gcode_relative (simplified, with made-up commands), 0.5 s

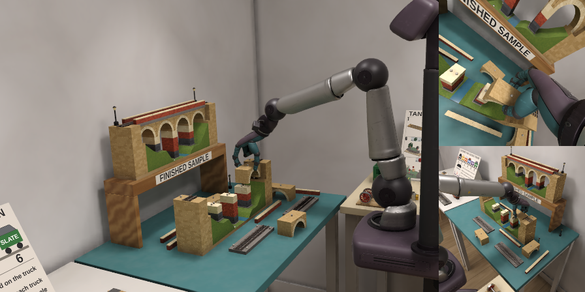R 564 -61 166, 0 0 -100, 100 -5 0, 45, tips 15 16 124, 24 75 125, 7 75 125, -10 43 56, -22 42 51. Camera -161 1477 643, 46 -86 -23, -88 -46 -6

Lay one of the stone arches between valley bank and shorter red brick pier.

G91 G1 X-0.3 Y-3.0 Z-10.2 A-0.8 B0.2 C0.0 S29.7
